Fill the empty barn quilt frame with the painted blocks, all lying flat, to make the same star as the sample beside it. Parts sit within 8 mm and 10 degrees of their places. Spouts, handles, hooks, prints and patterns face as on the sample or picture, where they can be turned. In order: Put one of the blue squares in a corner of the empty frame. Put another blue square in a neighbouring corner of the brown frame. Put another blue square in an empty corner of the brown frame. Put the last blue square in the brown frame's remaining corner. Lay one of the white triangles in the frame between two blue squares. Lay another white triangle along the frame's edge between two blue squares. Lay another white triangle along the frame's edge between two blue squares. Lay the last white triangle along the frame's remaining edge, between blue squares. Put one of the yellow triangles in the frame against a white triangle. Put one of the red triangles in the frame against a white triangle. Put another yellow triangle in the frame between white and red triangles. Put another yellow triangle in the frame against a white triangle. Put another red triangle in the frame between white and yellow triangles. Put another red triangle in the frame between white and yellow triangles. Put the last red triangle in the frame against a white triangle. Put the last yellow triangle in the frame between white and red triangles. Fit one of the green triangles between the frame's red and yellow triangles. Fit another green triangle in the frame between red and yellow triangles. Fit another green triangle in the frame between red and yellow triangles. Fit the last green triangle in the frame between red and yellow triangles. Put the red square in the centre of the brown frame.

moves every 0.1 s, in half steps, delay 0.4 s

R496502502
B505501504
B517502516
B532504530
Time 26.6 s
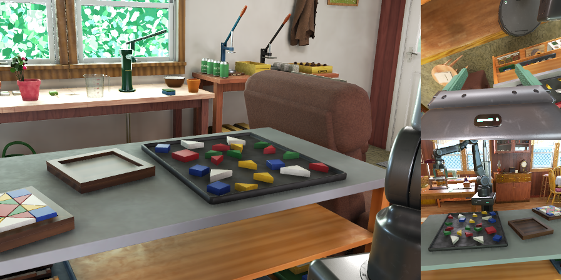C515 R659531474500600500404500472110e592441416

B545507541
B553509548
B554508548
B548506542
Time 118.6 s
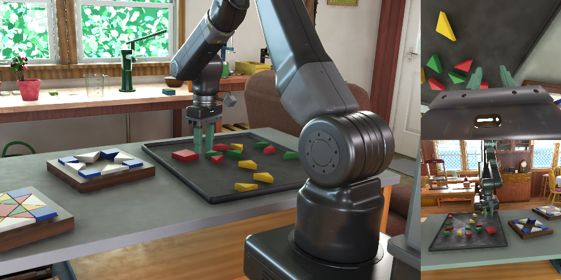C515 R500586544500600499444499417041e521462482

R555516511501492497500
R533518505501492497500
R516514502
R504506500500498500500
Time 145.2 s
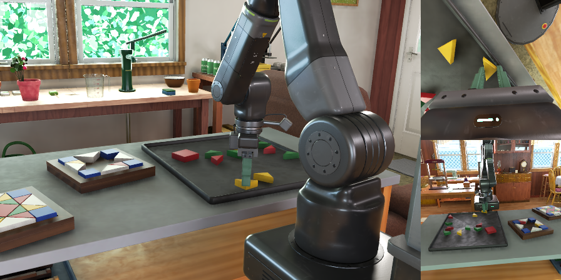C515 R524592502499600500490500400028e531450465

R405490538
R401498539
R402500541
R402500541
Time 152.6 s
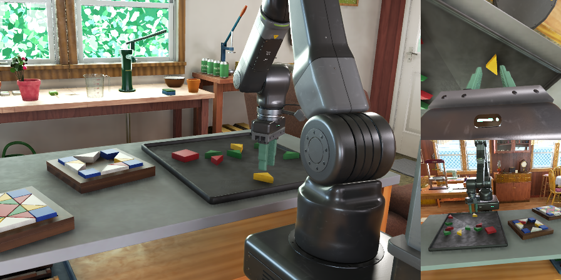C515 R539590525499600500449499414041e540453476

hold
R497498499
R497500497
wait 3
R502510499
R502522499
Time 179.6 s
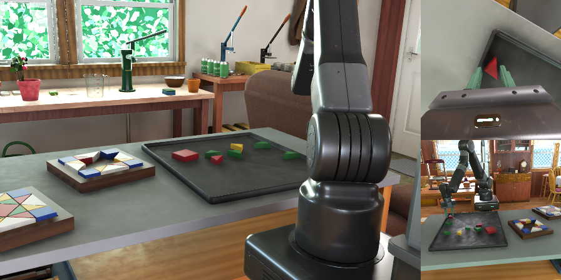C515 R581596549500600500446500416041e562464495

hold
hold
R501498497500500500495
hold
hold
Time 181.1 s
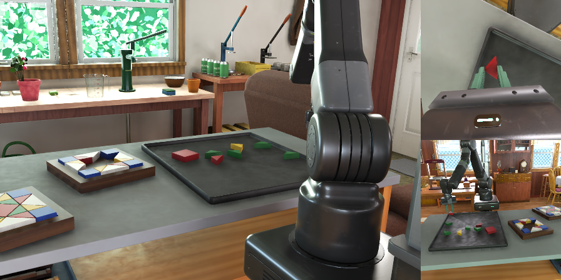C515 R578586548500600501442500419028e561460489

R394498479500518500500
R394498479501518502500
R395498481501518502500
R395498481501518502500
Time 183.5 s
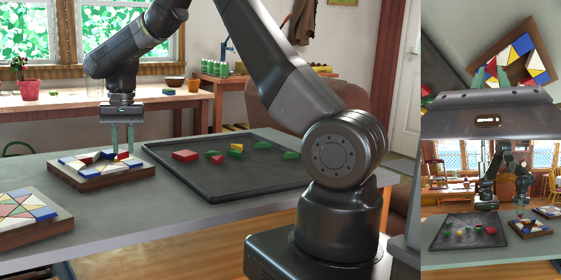C515 R441582524500600501401501489028e495470469

R478514494501512502500
R493510499501508502500
hold
hold
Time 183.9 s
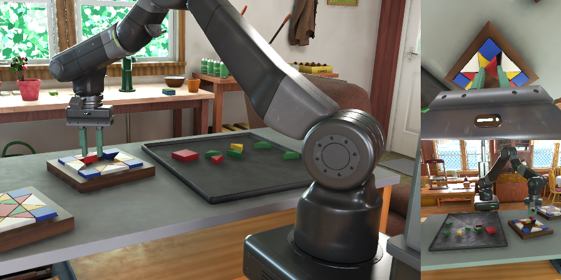C515 R423584521501600500400501502027e485479468

hold
hold
hold
hold
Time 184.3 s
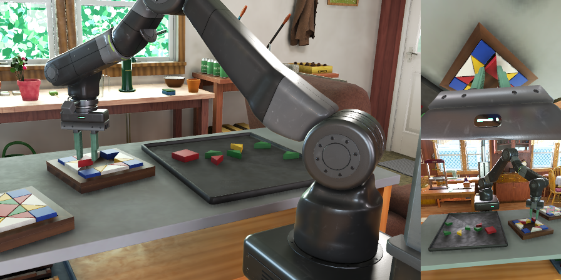C515 R421586520500600500400500507027e483482468

R506498499
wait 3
R503502501
R503508501
R503514501
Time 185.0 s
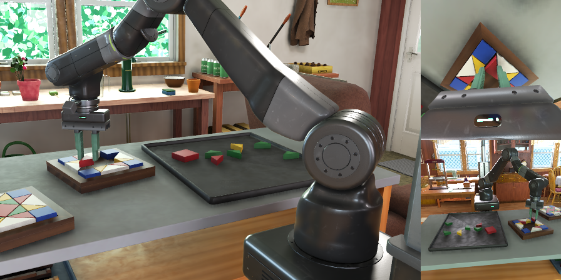C515 R422586520500600500400500507027e483481468

R502516499
R500512496
R499508494
R501504493
R502502495
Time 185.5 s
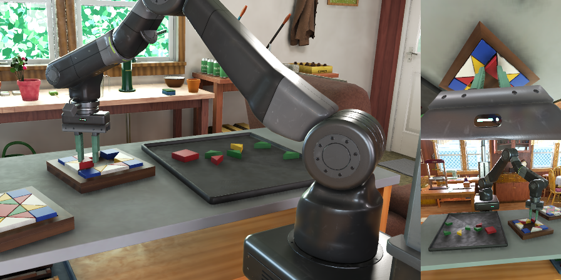C515 R422588521500600500400500507027e482482468

R501500497
hold
hold
hold
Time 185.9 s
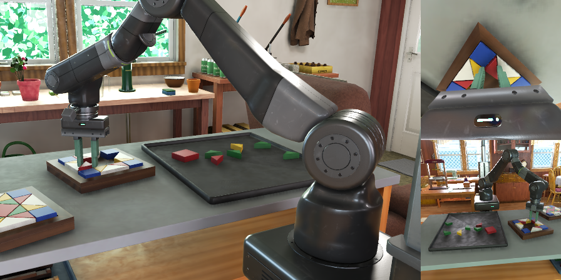C515 R421591520500600500400500507027e481483468

hold
R502498499500500500510
R502498499500500500505
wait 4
R504492500
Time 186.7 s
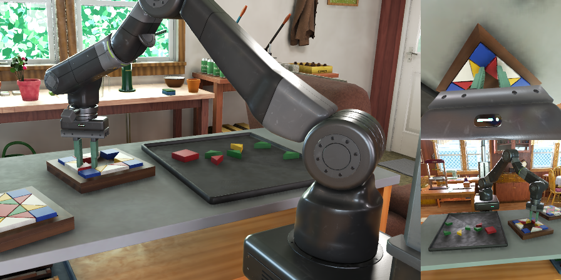C515 R421591520500600500400500507027e481484468

R504480500
R518474505500502500500
R537478514500504500500
R557482525500506500508
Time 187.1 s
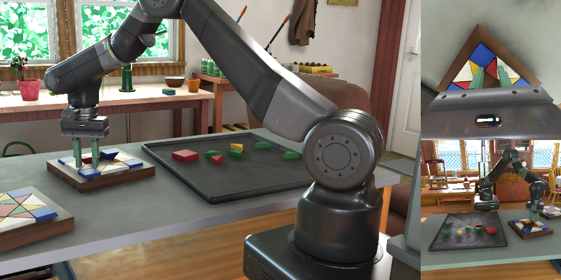C515 R421591520500600500400500507032e481484468

R574488533500506500500
R584494537500506500500
R590496541500508500500
R593496542500508500500
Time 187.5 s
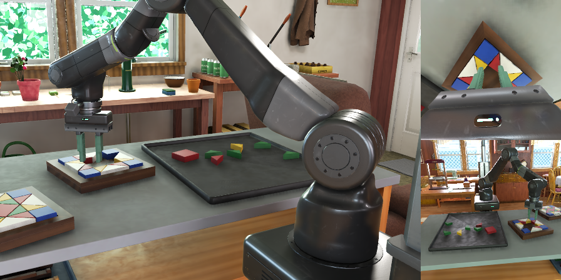C515 R425587521500600500400500508032e484480468

R595498541500508500500
R595498541500508500500
R596498543500508500500
R596498543500508500500
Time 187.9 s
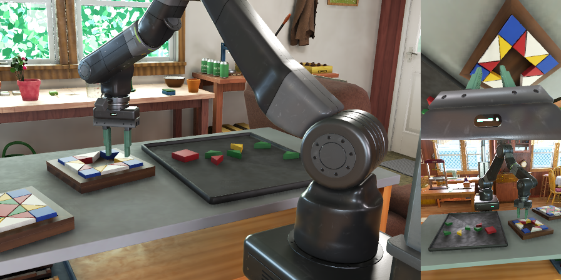C515 R442586530500600500401500513040e493474473

R595500541499508498500
R595498541502508499500
R593498542502508499500
R595500541500508500500
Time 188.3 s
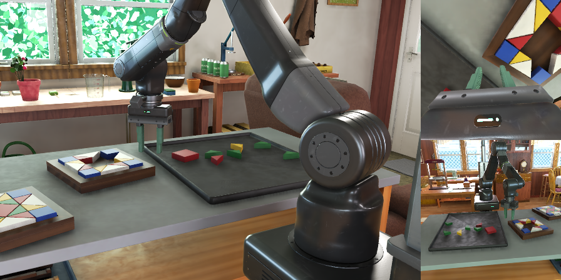C515 R463585539499600500402499519040e503470478

R593502542500508500500
R587504538499508498500
R573510531499508498500
R551516521502506499500
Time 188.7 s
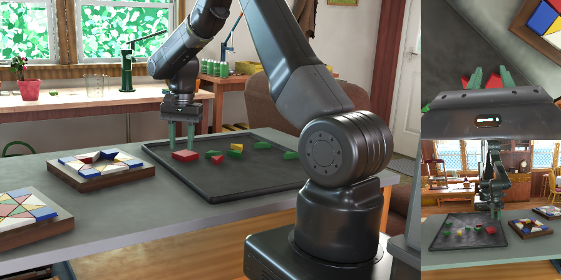C515 R483585549500600500403500525040e513467484

R529518511502506499500
R513514505
R505506502500502500500
R502502499
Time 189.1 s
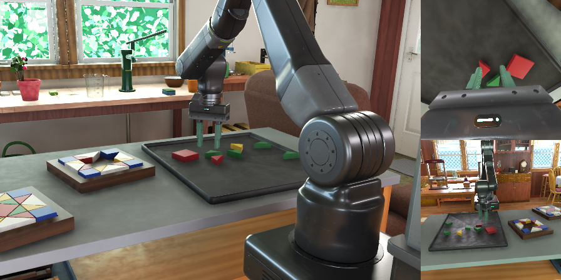C515 R502587557500600499405500531040e522468490

R501500497
hold
hold
hold
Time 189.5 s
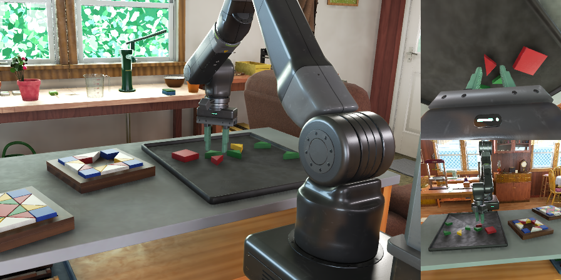C515 R506590560500600500406500534040e523470493

hold
R498498496
hold
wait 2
R500512500
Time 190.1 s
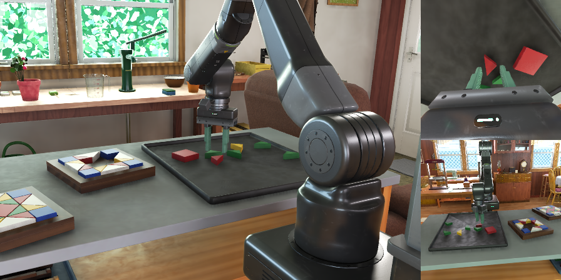C515 R506590559500600500406500534040e523470493

R500524500
R501524497
R501518497
hold
R500502500
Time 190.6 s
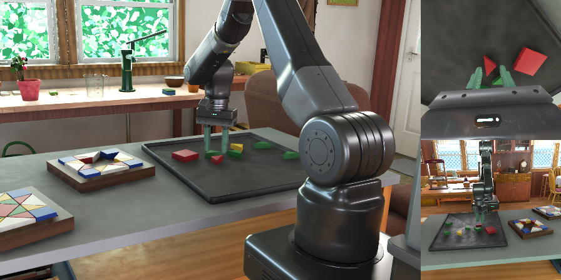C515 R506591559500600500406500534040e522470493

R501500497500500500483
R501500497
hold
hold
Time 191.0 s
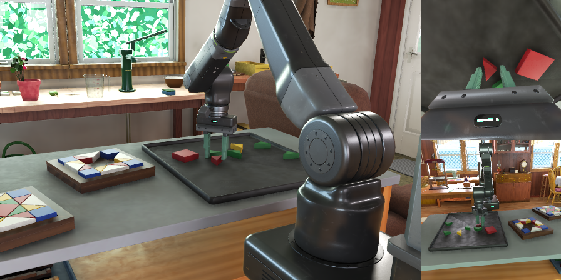C515 R506596559500600500406500534040e521472495

hold
hold
hold
R502498499500500500495
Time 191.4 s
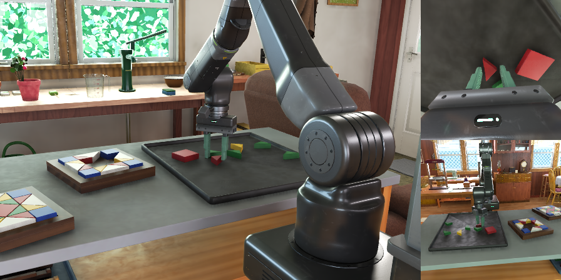C515 R506596559500600500406500534040e521472495

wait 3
R499486498
R499472498
R494458496502498499500
R484450494500494500500
R459452492500492500500
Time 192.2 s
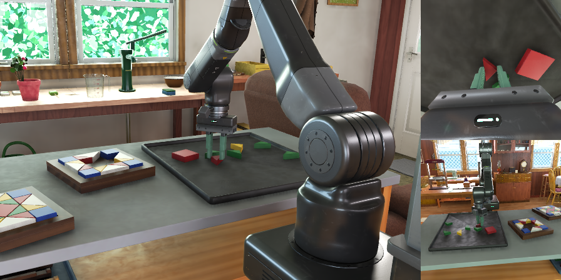C515 R506596559500600500406500534028e521472495

R432462489500492500500
R410478485500492500500
R401490483500492500500
R399496484500492500500
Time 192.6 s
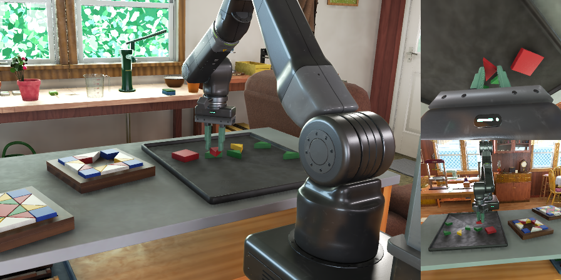C515 R504588559500600500405500532028e522468491

R401498483501492502500
R401500483501492502500
R401498483500490500500
R401498483500490500500
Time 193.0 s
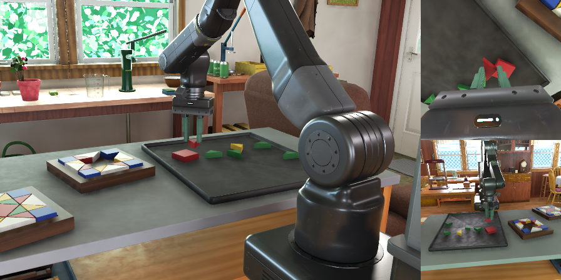C515 R486582556501600500403501526028e514469487

R401498483501492502500
R401500483499492503500
R403502484499492503500
R417506486500492500500
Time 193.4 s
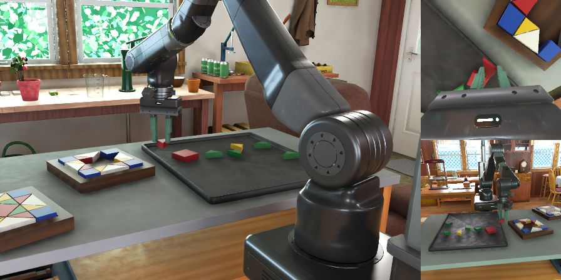C515 R463582553501600500402501520028e503475485

R435510487500492500500
R457514493501492502500
R477514497501494502500
R493510499
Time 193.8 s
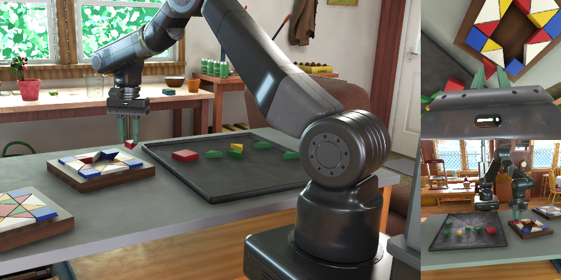C515 R441583549500600500401500513028e492483483

hold
hold
R502498499500498500500
R502498499
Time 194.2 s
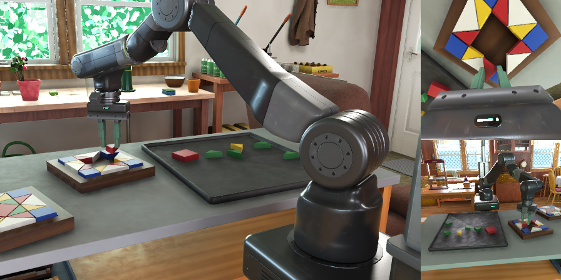C515 R430586547500600500400500508028e486490483

hold
hold
hold
hold
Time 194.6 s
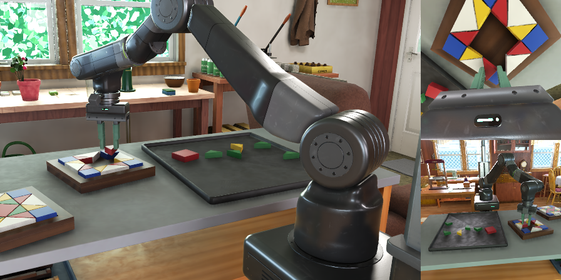C515 R430586547500600500400500507028e485491483

R504498500
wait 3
R502502499
R501508497
R501514497
R504516498
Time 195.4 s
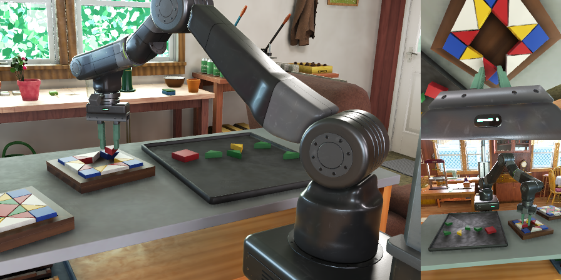C515 R430586547500600500400500507028e485491483

R505512502
R505508507
R505504507
R506502504
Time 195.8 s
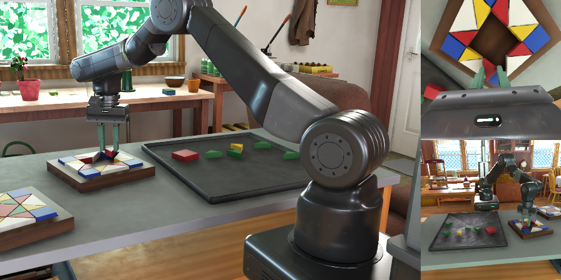C515 R430588547500600500400500507028e485491483

hold
hold
hold
R502498499
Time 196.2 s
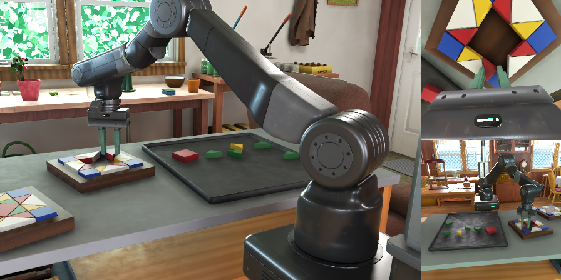C515 R430591548500600500400500507028e485493484

hold
hold
R502498499500502500510
R502498499500502500505
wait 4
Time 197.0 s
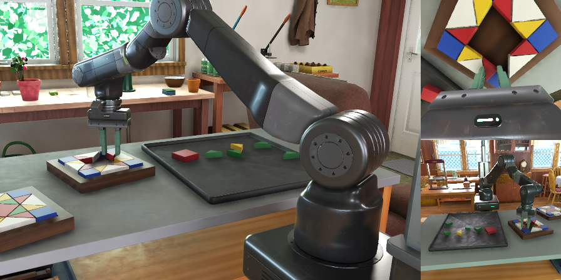C515 R430591548500600500400500507028e485493484

R504492500
R504480500
R516474506501496502500
R535476515501492502500
R556484523500490500508
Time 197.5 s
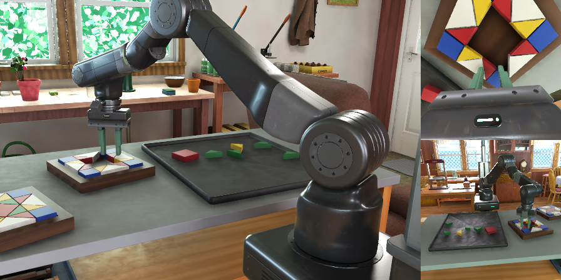C515 R430591548501600500400501508033e485493484

R573488531500486500500
R585494539500484500500
R593496542500484500500
R595498541500484500500
